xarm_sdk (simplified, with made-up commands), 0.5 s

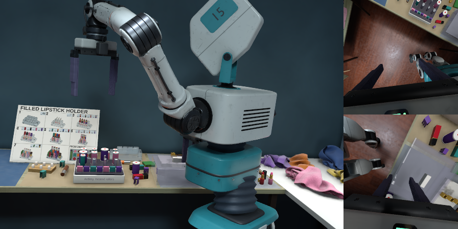R 352 -164 889, 1 0 -100, 97 -26 1, 61. L 307 397 1241, 0 0 -100, 0 -100 0, 128. Base. Camera -632 985 1390, 69 -70 -18, -70 -71 9
right.set_servo_cartesian([352.3, -164.3, 888.7, 179.7, -0.3, 75.1])
right.set_gripper_position(404)
left.set_servo_cartesian([307.2, 396.5, 1241.2, -180.0, 0.1, 0.1])
left.set_gripper_position(850)
base.move(0.0, 0.0, 0.0)

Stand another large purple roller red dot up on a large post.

right.set_servo_cartesian([352.2, -164.1, 888.7, 179.7, -0.2, 75.1])
left.set_servo_cartesian([307.2, 396.5, 1241.1, -180.0, -0.1, 0.1])
base.move(0.0, 0.0, -13.2)
